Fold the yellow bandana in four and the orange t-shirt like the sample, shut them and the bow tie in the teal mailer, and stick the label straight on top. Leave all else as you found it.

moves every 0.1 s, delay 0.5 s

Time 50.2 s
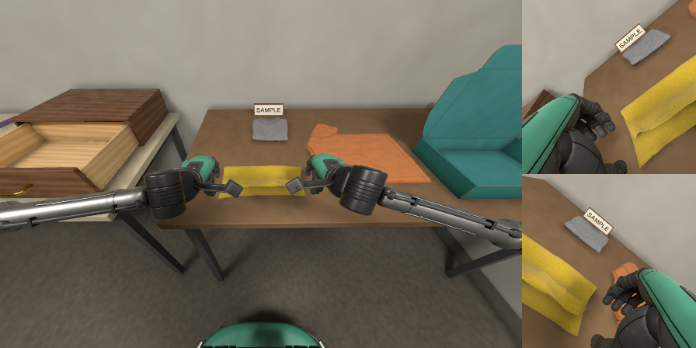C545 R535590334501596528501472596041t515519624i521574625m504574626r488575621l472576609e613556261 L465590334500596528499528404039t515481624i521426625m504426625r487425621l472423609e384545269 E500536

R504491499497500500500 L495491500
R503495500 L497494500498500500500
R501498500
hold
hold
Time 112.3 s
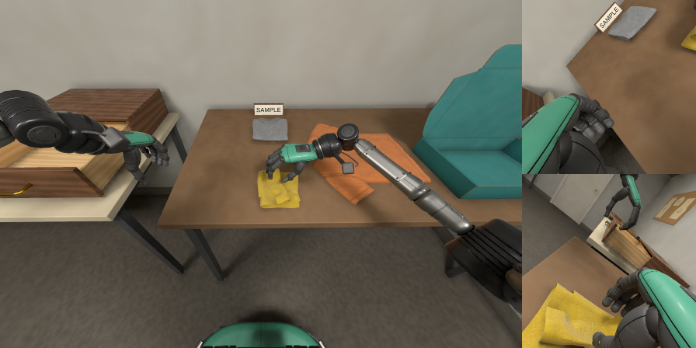C545 R512597345462592500408462501035t515522624i521572626m504572625r487572622l473574610e592569275 L431576333500600500473500404052t515486624i521419625m503419625r488419621l473417609e371533243 E500536

R498497500500500495500
hold
hold
R501499500500500500500
hold
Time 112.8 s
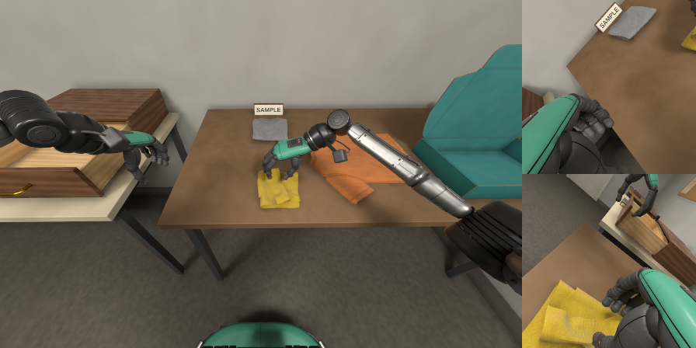C545 R512595345482598500402482501035t515522624i521572626m504572625r487572622l473574610e591563280 L431576333500600500473500404052t515486624i521419625m503419625r488419621l473417609e371533243 E500536

R500499500500501499500t500498500i500501500m500501500r500502500l500502500
R499499500499503499500
R499498500499505498500
R499497501499507498500
R499496501499508497500
R498496501499509497500
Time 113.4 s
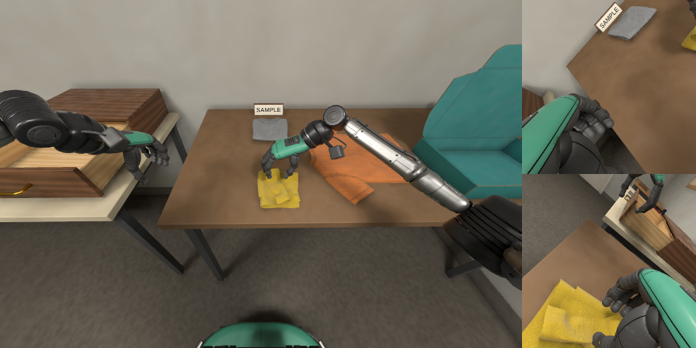C545 R512595345486599500401486501035t515522624i521572626m504572625r487572622l473574610e590562281 L431576333500600500473500404052t515486624i521419625m503419625r488419621l473417609e371533243 E500536

R498496501499510497500
R498497501499511497500
R498497502499511496500
R498496502498511496500
R498496503498512496500e501491504
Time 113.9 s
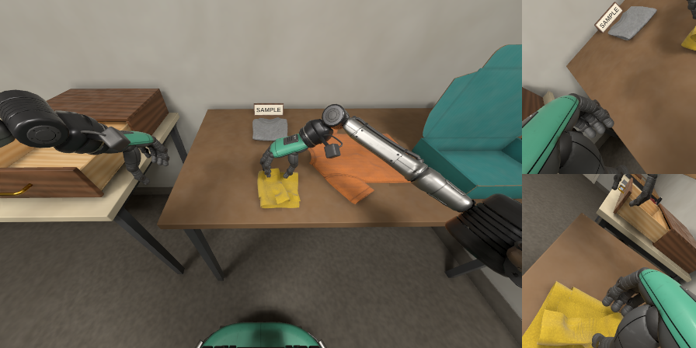C545 R511594345490599499401490510037t515520624i521573626m504573625r487574622l473575610e591561281 L431576333500600500473500404052t515486624i521419625m503419625r488419621l473417609e371533243 E500536

R498497503498513495500e500491504
R498497503498514495500
R497497502498514495500
R497497502499514495500
R497497503499514495500
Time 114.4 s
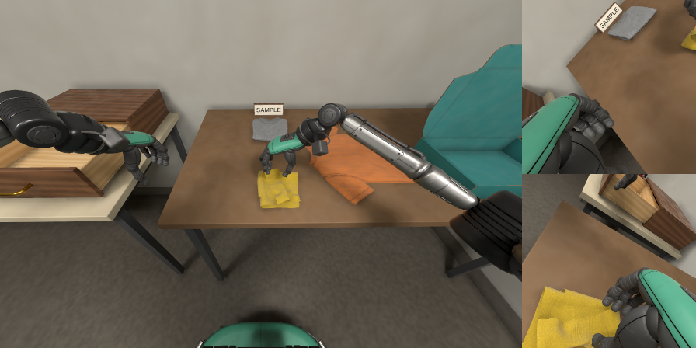C545 R510592346496600498404496529037t515520624i521573626m504573625r487574622l473575610e592559282 L431576333500600500473500404052t515486624i521419625m503419625r488419621l473417609e371533243 E500536

R497498504498515495500
R497498504498515495500
R497499504498515495500
R497500504497515496500
R498500505497516497500
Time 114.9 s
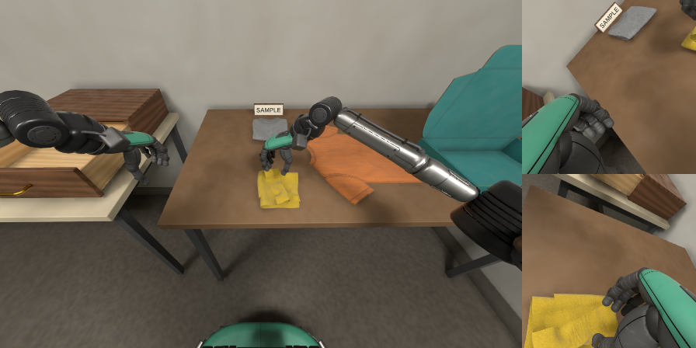C545 R510591347504600495414506551037t515520624i521573626m504573625r487574622l473575610e591556284 L431576333500600500473500404052t515486624i521419625m503419625r488419621l473417609e371533243 E500536

R497500505497516498500
R497500505496516498500
R497501506496515498500
R497501506496515498500
R497501506497515499500
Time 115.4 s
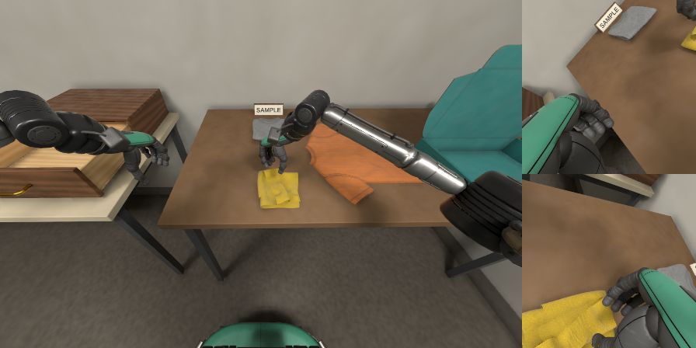C545 R509590349510599489431515571037t515520624i521573626m504573625r487574622l473575610e587554287 L431576333500600500473500404052t515486624i521419625m503419625r488419621l473417609e371533243 E500536

R498501506497514498500
R498502505497514498500
R498502505497514498500
R498503504497513499500e490496505
R498503503497512499500
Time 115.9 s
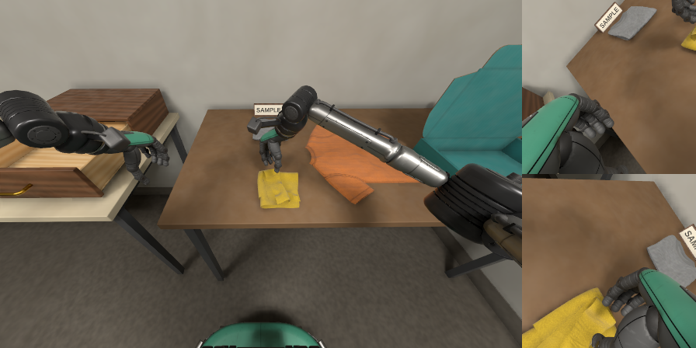C545 R507591352509598480454522586037t515520624i521573626m504573625r487574622l473575610e581553290 L431576333500600500473500404052t515486624i521419625m503419625r488419621l473417609e371533243 E500536

R500503503497512499500
R500503502497511499500
R500503501498510499500
R500507500498508499500
R500513499498506499500
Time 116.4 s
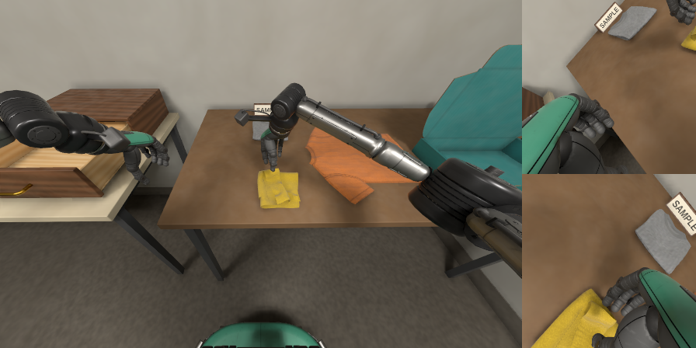C545 R506592354506596473477528593037t515520624i521573626m504573625r487574622l473575610e575552293 L431576333500600500473500404052t515486624i521419625m503419625r488419621l473417609e371533243 E500536

R500518497498504499500
R500520497499503500500
R501516498500502500500
hold
R500501500500501500500
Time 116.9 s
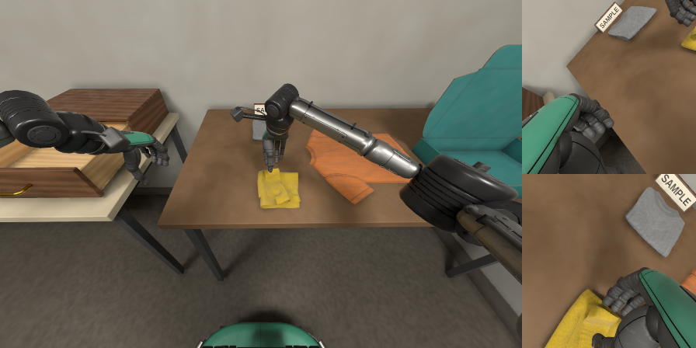C545 R506594355501595468495532594037t515520624i521573626m504573625r487574622l473575610e572552294 L431576333500600500473500404052t515486624i521419625m503419625r488419621l473417609e371533243 E500536

hold
hold
R500499500501500500500
R500500500502500500500
R500501500503500500500
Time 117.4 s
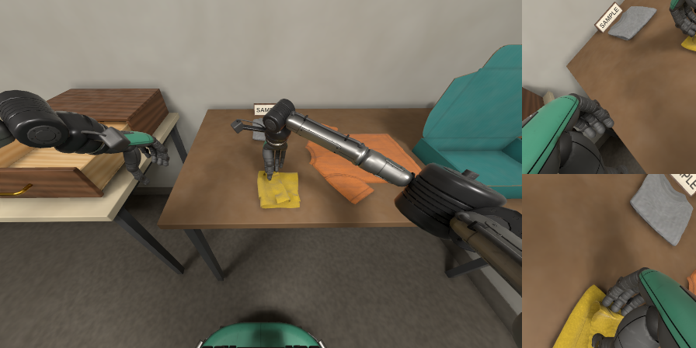C545 R506602354500594466500534594037t515520624i521573626m504573625r487574622l473575610e571555293 L431576333500600500473500404052t515486624i521419625m503419625r488419621l473417609e371533243 E500536

R500501499504500500500
R500501499505500500500
R500501500505500500500
R500501500505500501500
R500501500505500501500
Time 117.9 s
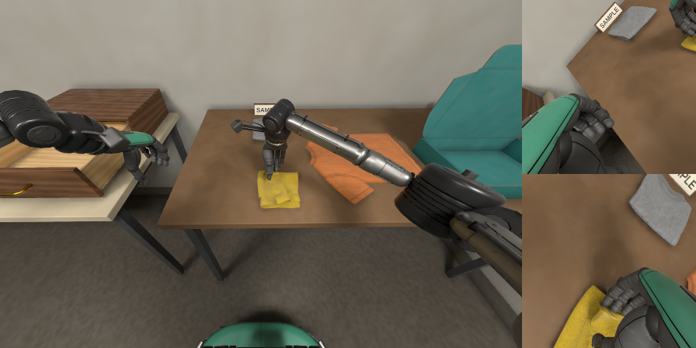C545 R505602354500594467501533594037t515520624i521573626m504573625r487574622l473575610e571555293 L431576333500600500473500404052t515486624i521419625m503419625r488419621l473417609e371533243 E500536

R500501500505500500500
R500501500505500500500
R500501500504500500500
R500501500503500500500
hold
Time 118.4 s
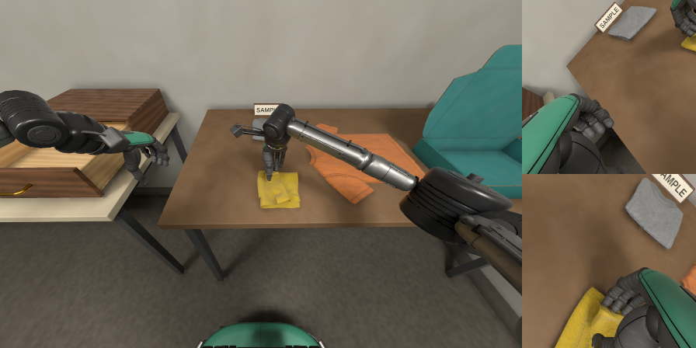C545 R505602355500597475501525597037t515520624i521573626m504573625r487574622l473575610e574557292 L431576333500600500473500404052t515486624i521419625m503419625r488419621l473417609e371533243 E500536

hold
hold
Rt500505500i500494500m500495500r500495500l500497500
hold
Rt500505500i500494500r500494500l500496500
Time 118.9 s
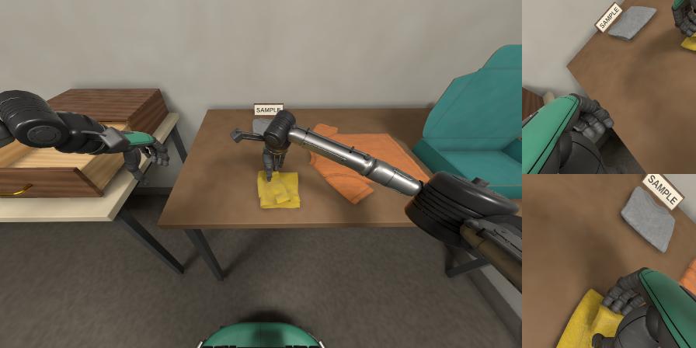C545 R505603355500598482501518598037t515520624i521573626m504573625r487574622l473575610e576558291 L431576333500600500473500404052t515486624i521419625m503419625r488419621l473417609e371533243 E500536

Rt500504500i500494500m500495500r500494500l500496500
Rt500504500i500494500m500495500r500494500l500496500
Rt500504500i500494500m500495500r500494500l500495500
Rt500504500i500494500m500495500r500494500l500495500
Rt500504500i500494500m500495500r500494500l500494500
Rt500504500i500494500m500495500r500494500l500494500
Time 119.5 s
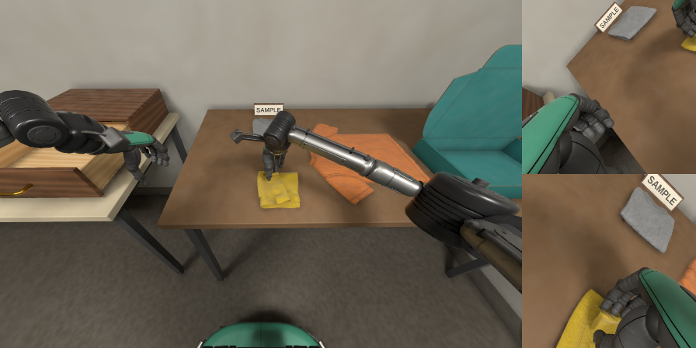C545 R505603355500598482501518598027t515525624i521566626m504568625r487568622l473572610e576558290 L431576333500600500473500404052t515486624i521419625m503419625r488419621l473417609e371533243 E500536

Rt500504500i500493499m500495500r500494500l500494500
Rt500505500i500493499m500495500r500494500l500494500
Rt500505500i500494499m500495500r500494500l500494499
Rt500505500i500495499m500495500r500494500l500494499
Rt500505500m500495500r500494499l500494500
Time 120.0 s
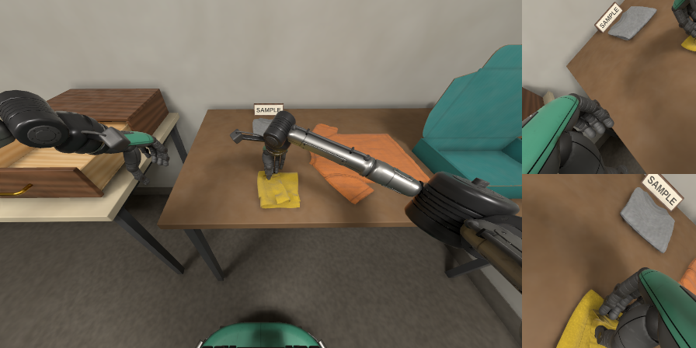C545 R505603355500598482501518598012t515531624i521557626m504560625r487559622l472564610e576558290 L431576333500600500473500404052t515486624i521419625m503419625r488419621l473417609e371533243 E500536

Rt500505500m500495500l500495500
Rt500506500m500495500l501495500
Rt500507500
Rt500508499
Rt501506498i500499499
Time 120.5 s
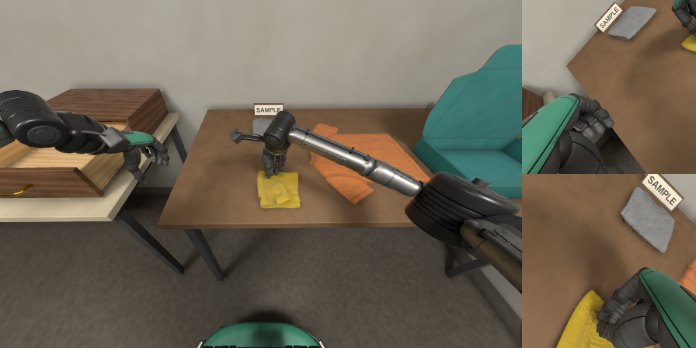C545 R505603355500598482501518598000t515537625i521549625m504552625r487550622l472555609e576558290 L431576333500600500473500404052t515486624i521419625m503419625r488419621l473417609e371533243 E500536

Rt501509496i499496498m500497498
Rt501515495i499491497m501496498
hold
hold
Rm500496498
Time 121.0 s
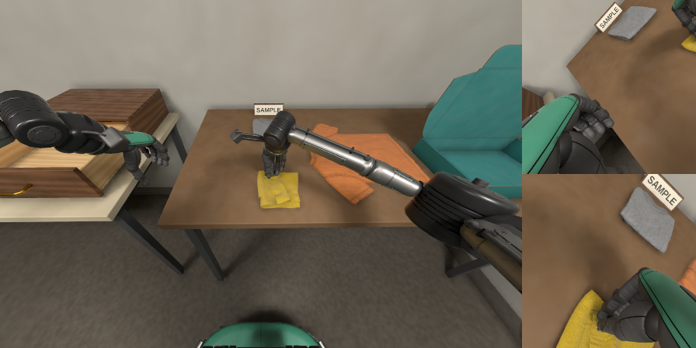C545 R505603355500598482501518598000t515541626i521550626m504548626r487547621l473549609e576558290 L431576333500600500473500404052t515486624i521419625m503419625r488419621l473417609e371533243 E500536

hold
hold
hold
hold
hold
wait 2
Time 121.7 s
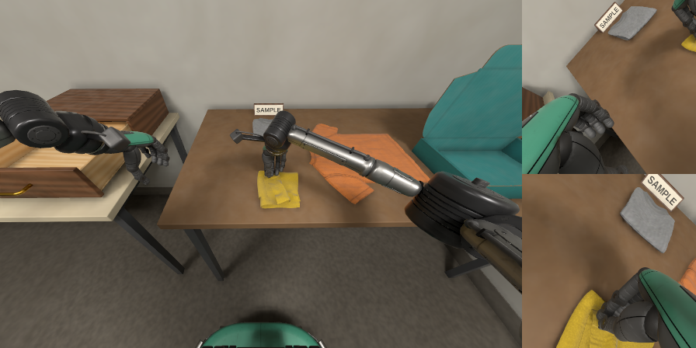C545 R505603355500598482501518598000t514543625i522550626m504548626r487547621l473549609e576558290 L431576333500600500473500404052t515486624i521419625m503419625r488419621l473417609e371533243 E500536

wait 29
R501498499501500501500
R502496499
R502494500501501502500
R502492500501501503500e507496499
R503492499502501503500
R503492499502500502500
R502493499501500502500
R502495500501500502500
R501497500
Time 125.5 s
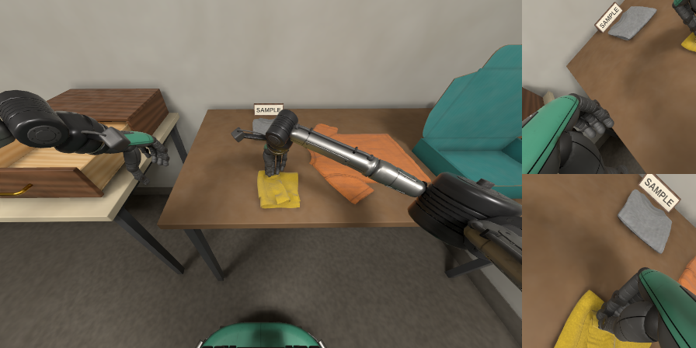C545 R506601355497599484501516599000t514543625i522550626m504548626r487547621l473549609e577558290 L431576333500600500473500404052t515486624i521419625m503419625r488419621l473417609e371533243 E500536

Rt501500499i499500500m500503499r500504500l500504500
Rt500500499i499501500
hold
Rt500503499i500499500m501500500
Rt501505498m500499500
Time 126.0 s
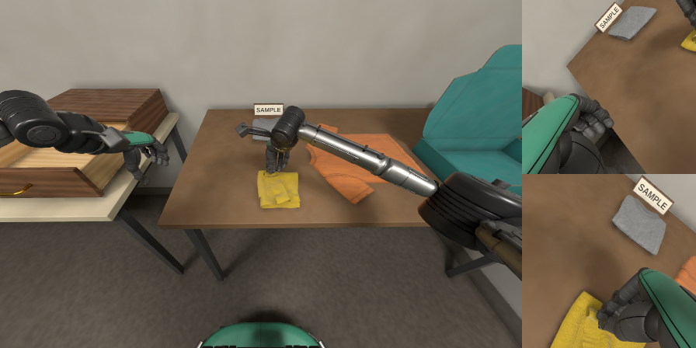C545 R507598355493599486501514599000t514543625i522550626m504548626r487547621l473549609e580557289 L431576333500600500473500404052t515486624i521419625m503419625r488419621l473417609e371533243 E500536

hold
R500498499t501504499m499500500r500501500l500501500 L502500499t500496500i500504500m501504500r500504500l500503500
R502493496501500500500t501498500i500507501m500506500r500507501l499506501 L507500497500498500500t500494500i500503500m501502500l500504500
R505486493502500499500t501488501i500513501m500511501r500511500l498513501 L513500496500497500500t500499500i500501500m500501500r500501500l500501500
R508481490503500498500t501483500i500513499m501514500r500514500l500515500 L519500494500496500500t500498500i500501500m500501500r500501500l500502500
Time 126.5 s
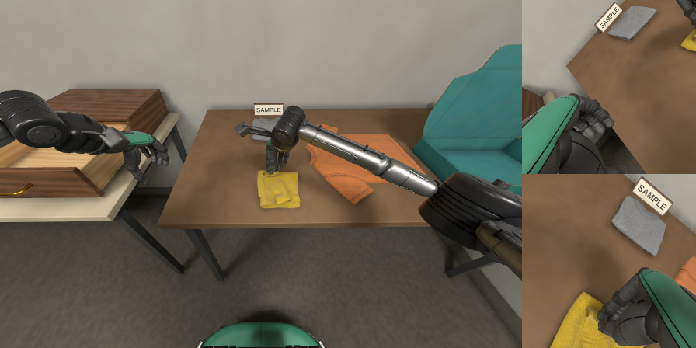C545 R507598355493599486501514599000t514540625i521550626m504551625r487550621l473553609e581557289 L431576333500600500473500404052t515486624i521419625m503419625r488419621l473417609e371533243 E500536

R510480487503500498500t500485500i499515500m500513500r501510499 L523500493500495500500t501487498i499507499m500505499
R512482484503500498500i499508499m500510500r500510500l501508499 L525501492500494500500t500499500i500502500m500502500
R514484482503500498500m500506500 L527501491500494499500
R517485480i500501499l500503500 L530502490500494499500t499507501
R518486478502500499500t500499500 L531502490500494500500
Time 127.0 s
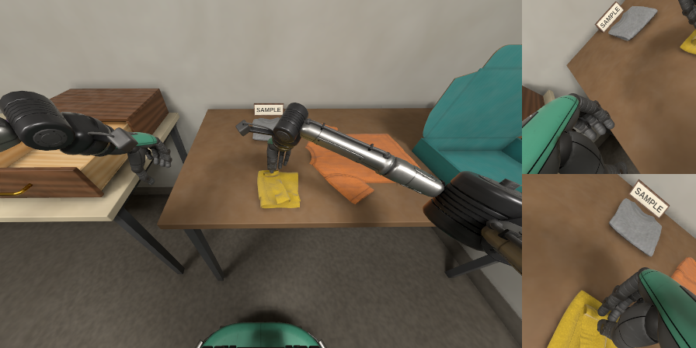C545 R508595353494599488501512599008t515536625i522559627m504558626r487558621l471561610e582556289 L434577331500600500476500403046t515483624i521422625m504421625r488422621l473420609e371533244 E500536

R519487476502500499500e524493486 L531503490499494500500
R520489475502500499500 L531503490499494500500
R521490475502500499500 L530503490500495500500
R521493475502500499500 L528503490500496500500
R520494477502500499500 L525503491500496500500e515503524
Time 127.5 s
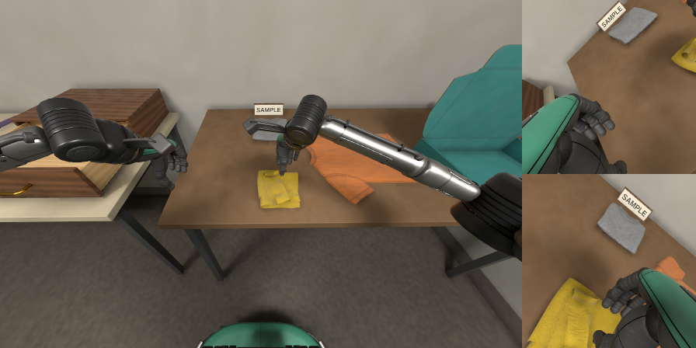C545 R515586345497600493501507600030t515524624i521569625m504570625r487570621l472572609e590553285 L448577327501600500486500401043t515482624i521424625m504424625r488423621l473421609e374535251 E500536

R519496478501500499500 L523503493500497500500
R516498481501500499500 L519503494500497500500
R512499486501500499500 L514502495
R506500492 L507501497500499500500
R502500497
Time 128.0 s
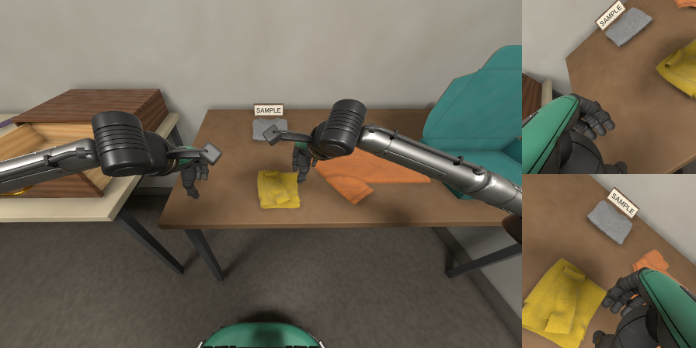C545 R525581332498600498501502600031t515524624i521570625m504570625r487570621l472572609e602551277 L462579322500600500495500400043t515482625i521424625m504424625r488423621l473421609e380539265 E500536

hold
hold
E496499
E477494
E446487
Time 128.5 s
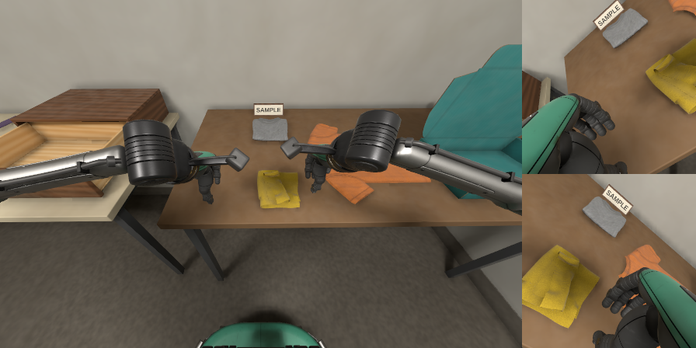C545 R531580325500600500501500600031t515524624i521570625m504570625r487570621l472572609e609549269 L470580319500600500499500400043t515482625i521424625m504424625r488423621l473421609e386541273 E500536

E411479
E384474
E373472
E381474
E407479
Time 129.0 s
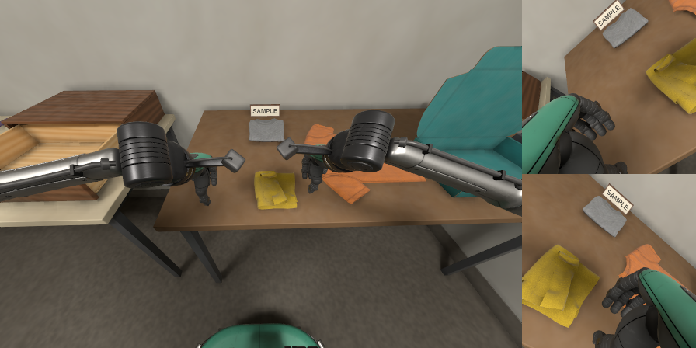C545 R527581326500600500497500600031t515524624i521570625m504570625r487570621l472572609e608549273 L466580318500600500503500400043t515482625i521424625m504424625r488423621l473421609e384541268 E498535

hold
hold
hold
hold
hold
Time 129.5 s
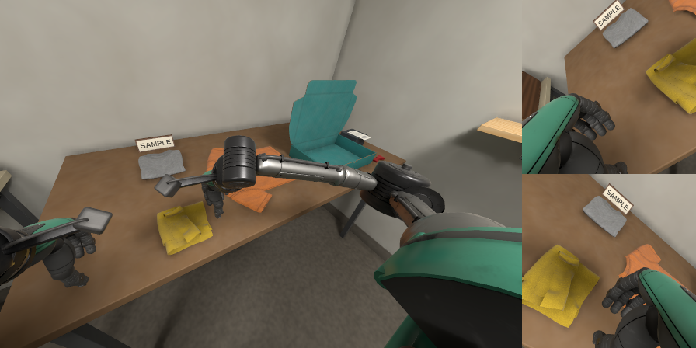C535 R472584326500600500445500583031t515524624i521570625m504570625r487570621l472572609e568553324 L424584286500600500556500417043t515482625i521424625m504424625r488423621l473421609e381544200 E465528

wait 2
E504501
E523505
E554512
E589520
E616526
E627529
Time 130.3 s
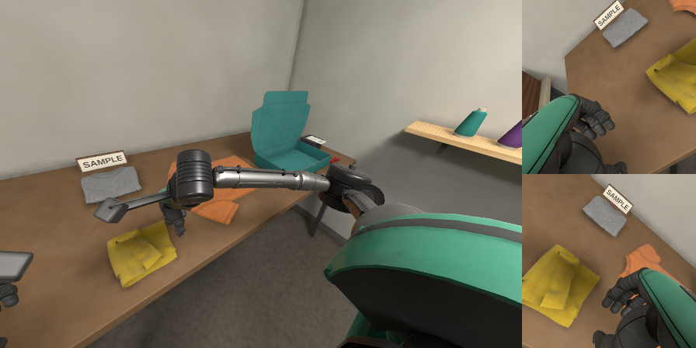C532 R458585321500600500434500575031t515524624i521570625m504570625r487570621l472572609e554554332 L417585275500600500567500426043t515482625i521424625m504424625r488423621l473421609e387545184 E457526

E619527
E593521
hold
hold
hold
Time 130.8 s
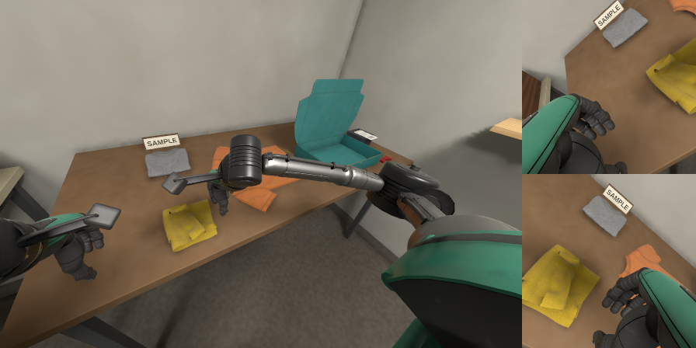C538 R486583329500600500457500590031t515524624i521570625m504570625r487570621l472572609e581552313 L433583297500600500543500410043t515482625i521424625m504424625r488423621l473421609e378543218 E473529

hold
hold
hold
hold
B500499500
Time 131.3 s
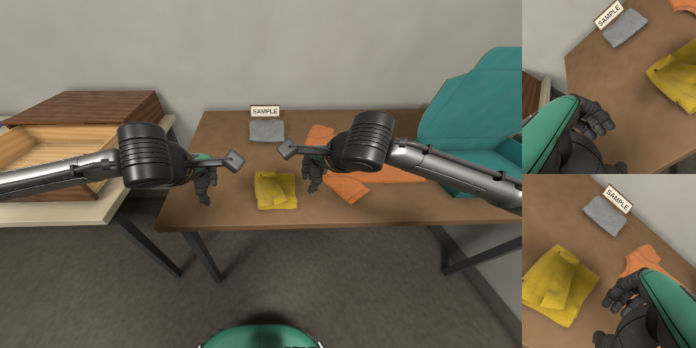C545 R530581325500600500500500600031t515524624i521570625m504570625r487570621l472572609e609549270 L469580319500600500500500400043t515482625i521424625m504424625r488423621l473421609e386541272 E499535

B502494500
B504485500
B507475500
B509465500
B512457500
B514449501
B516443501
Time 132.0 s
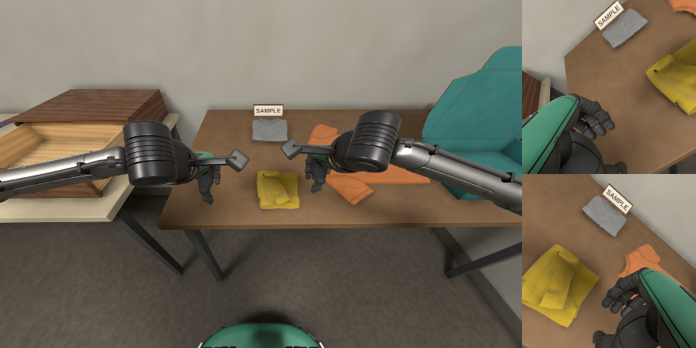C545 R531580325500600500501500600031t515524624i521570625m504570625r487570621l472572609e610549269 L470580320501600500499500400043t515482625i521424625m504424625r488423621l473421609e386541273 E500535

B517438501
B519434500
B519430500
B520428500
B519429501
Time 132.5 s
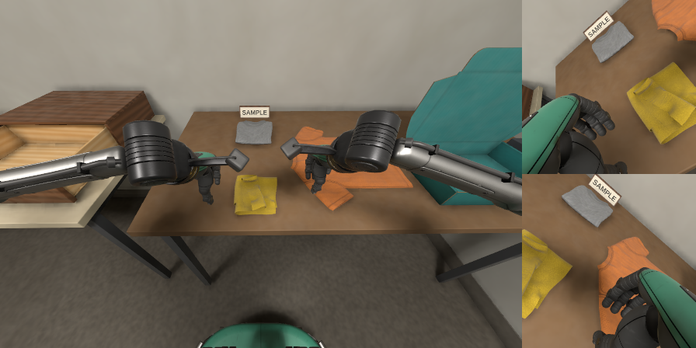C545 R531580325500600500501500600031t515524624i521570625m504570625r487570621l472572609e607549268 L470580319501600500499500400043t515482625i521424625m504424625r488423621l473421609e384541272 E500535

B519431501
R499499500 B518434501
B518438500
B516443500
B514449500
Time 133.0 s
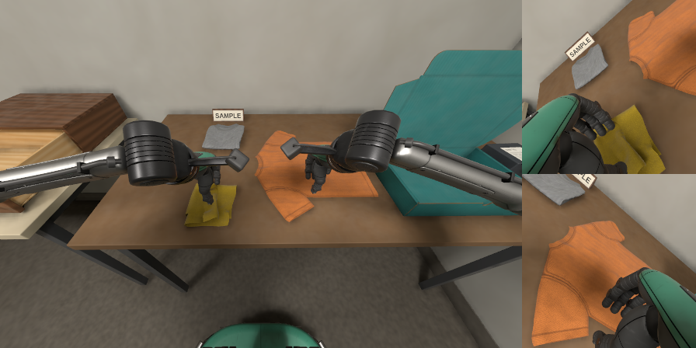C545 R531580325500600500501500600031t515524624i521570625m504570625r487570621l472572609e606549268 L469580319500600500499500400043t515482625i521424625m504424625r488423621l473421609e382541272 E500535

B512457500
B509466500
B507476500
B504485500
hold
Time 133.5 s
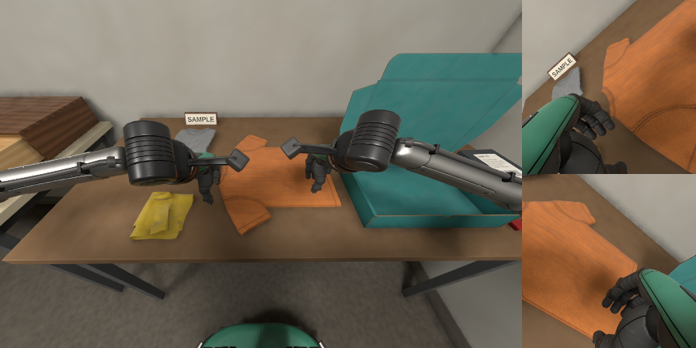C545 R531580325500600500501500600031t515524624i521570625m504570625r487570621l472572609e606549268 L469580319500600500499500400043t515482625i521424625m504424625r488423621l473421609e383541272 E500535

hold
hold
hold
hold
R503504501t500499500i500501500m500501500r500501500l500501500 L502504498t500498500m500501500r500501500
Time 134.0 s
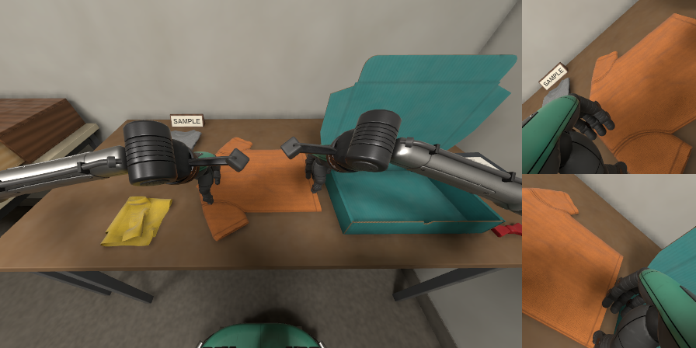C545 R531580325499600500501500600031t515524624i521570625m504570625r487570621l472572609e609549269 L469580319500600500499500400043t515482625i521424625m504424625r488423621l473421609e385541273 E500535

R503508501t500497500i500503500m500502500r500503500l500503500 L502508494t500496499i500501500r500503500l500502500
R504513500m500502500 L501512491t501491499i500503500m500502500
R504515501501500500500 L501514491t500498500i499500500m500501500
R505518501 L502518491t500495500i500502500m500502500
R505520501501500500500 L503520491t500504500i500500501m500501500
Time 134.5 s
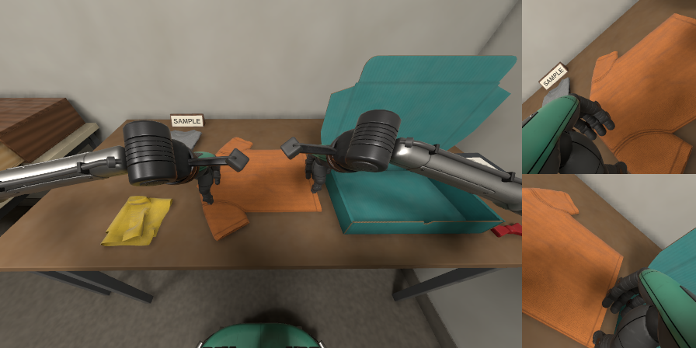C545 R531580325500600500501500600031t515524624i521570625m504570625r487570621l472572609e609549269 L469580319500600500499500400043t515482625i521424625m504424625r488423621l473421609e386541273 E500535

R505521501 L502521491i500501500
R504521501501500500500 L502521493
R503521501 L501521494
R503521500 L501521496
R502520500 L501520496500500501500
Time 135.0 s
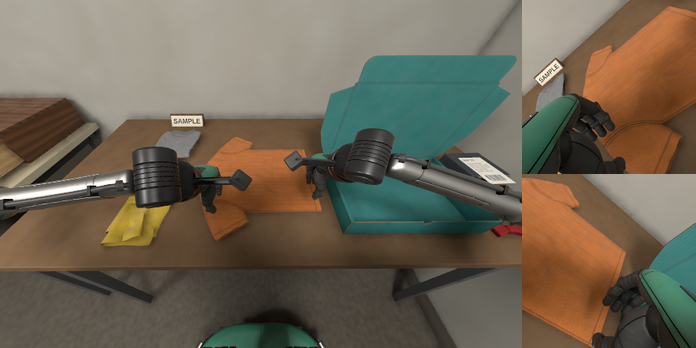C545 R533588326500600501501499600036t515521624i521573625m504572625r487573621l472575609e611551266 L470587315500600500499500400035t515476624i521426625m504426625r488426621l472423609e386543272 E500535

R501517501501500500500 L501518497e501505500
R501514500 L500516498e500503499
R501511500 L500512500
R501507500 L500507500
hold
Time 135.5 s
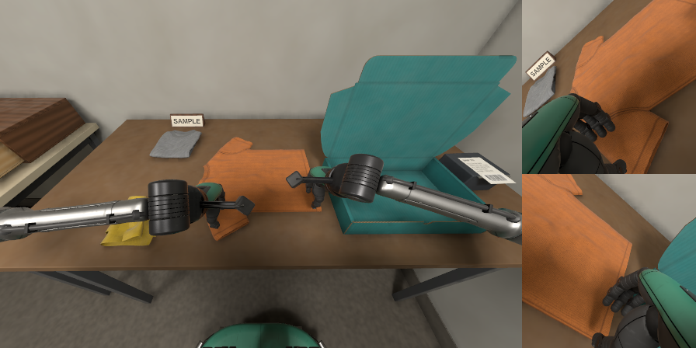C545 R535599326500600501501499600036t515521624i521573625m504572625r487573621l472575609e612554263 L471598312500600500499500400039t515480624i521426625m504426625r488426621l472423609e386548271 E500535

hold
hold
hold
hold
hold
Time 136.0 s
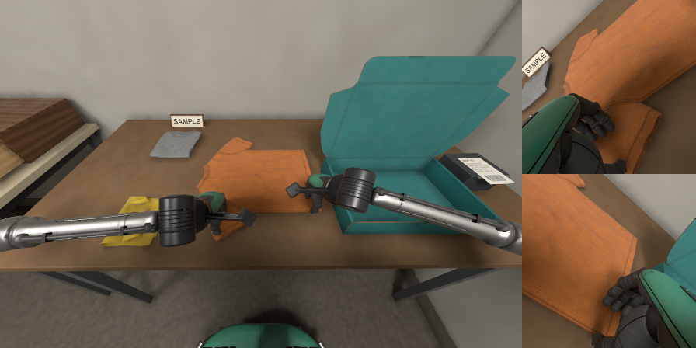C545 R536605326500600502501498600036t515521624i521573625m504572625r487573621l472575609e612556261 L471605312500600500499500400039t515480624i521426625m504426625r488426621l472423609e387551271 E500535

R499499500
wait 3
L500500499
R500501499 L500501499
R500502499 L500503500
R500503500 L500503500
R500503500 L500503500
R500503500 L500502500
R500503500 L500502500
R500503500 L500502500
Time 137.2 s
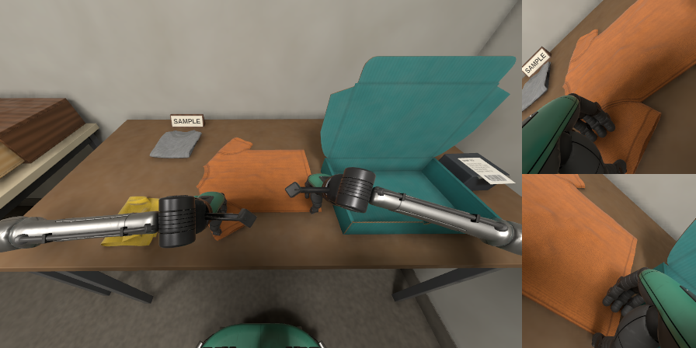C545 R535605326500600502501498600036t515521624i521573625m504572625r487573621l472575609e612556261 L471605312500600500499500400039t515480624i521426625m504426625r488426621l472423609e387551270 E500535

R500503499 L500503500
R500503500 L500503500
R500503500 L500503500
R500503500 Lm500499500
R500503500 L500503500
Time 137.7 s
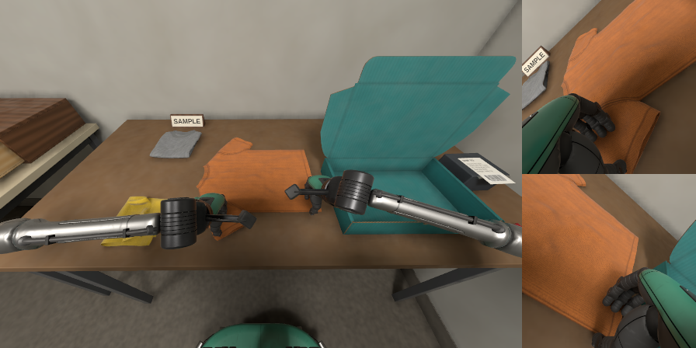C545 R535606326500600502501498600036t515521624i521573625m504572625r487573621l472575609e612557261 L471606312500600500499500400039t515480624i521426625m504426625r488426621l472423609e387551270 E500535

Lt500500501
Rm500501500 L500502500500500500500i500499501
hold
Rt501500500
R501503500 L499503500t500501500
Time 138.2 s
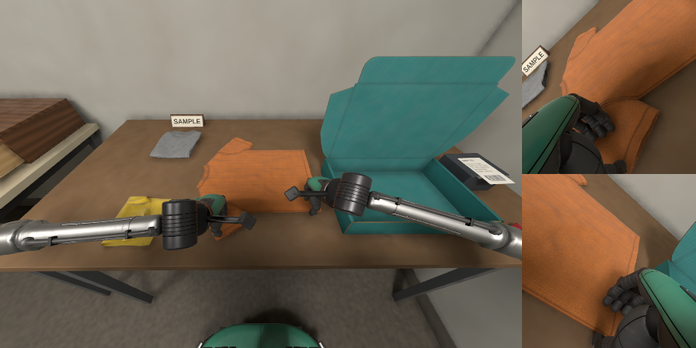C545 R535608327500600503501497600036t515521624i521573625m504572625r487573621l472575609e612558261 L471607312500600500499500400039t515480624i521426625m504426625r488426621l472423609e387552270 E500535

Ri500499500 Li501499500
Rt500505500i500496500m500496500r500495500l500495500 Lt500495500i500507500m500504500r500505500l500504500
R500503500499500500500 L499502500499500500500
R500503500498500500500i500495500m500495500l500495500 Lm500505500r500505500l500504500
Rt500505500i500495500m500496500r500495500l500495500 Lt500495499i500508499m500504500r500505500l500505500
Rt500505500m500496500l500495500 L500503501t500495499i500508499m500504500r500505500
Rt500504500i500495500m500496500r500495500l500495500 Lt500495500m500504500r500505500l500505500
Rt500505500i500495500m500496501r500495500l501494500 L500502499i500506500m500504500r500505500l500505500
Rt500505500i500495500m500496501r500495500l501494500 Lt500497500i500505500m500504500r500505500l500505500
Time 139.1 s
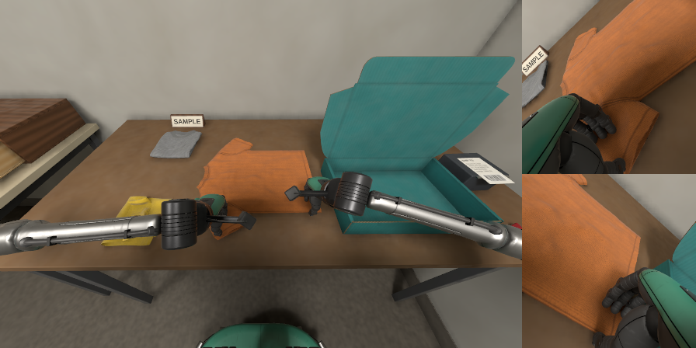C545 R535608327499600502501498600032t515523624i521570625m504569625r487569621l472571609e612557262 L471607312500600500499500400032t515477625i521431626m504429625r488430621l472426609e387552270 E500535

Rt500505500i500495500m500496500r500495500l500494500 Lt500496500i500505500m500504500r500505500l500506500
Rt500505500i500495500m500495500r500495500l500495500 Lt500495500i500506500m500504500r500505500l500506500
Rt500505500i500495500m500495500r500495500l500495500 L499503500i500506500m500504500r500505500l500506500
Rt500505500i500494500r500495500l500494500 Lt501495500i500506500m500504501r500505500l500506500
Rt500506500i500494500m500495500r500495500l500494500 Lt501495500i500507499m500504500r500505500l500506500
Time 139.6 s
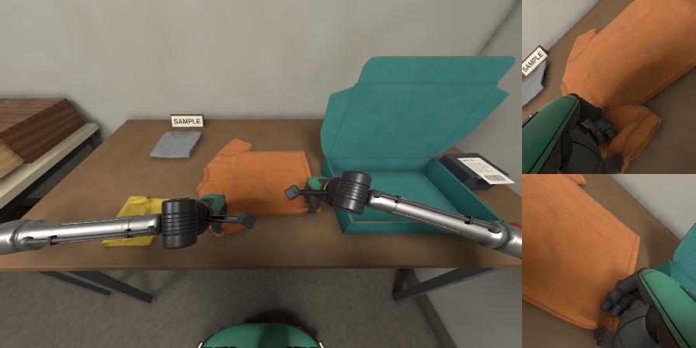C545 R535608327499600501501499600019t515529625i521564625m504563625r487562621l472563609e612557262 L471607312500600500499500400019t515471624i521439626m504435625r488437622l472434609e387552270 E500535

Rt500506500i500494500m500495500r500495500l500494500 Lt500495500i500507498m500505500r500505500l500506500
R501503499t500506499i500493499m500495500r500495500l500495500 L500502500t500495500m500505500r500505500l501506500
Rt500508499i500492498m500495500r500495500 Lt500494500i500504499m500505500r500505500l501506500
Rt500508499i500492498m500495500r500496500 Lm500505500r500505500
Rt500503499i500497499m500494500 L499503500t501498499m500505500
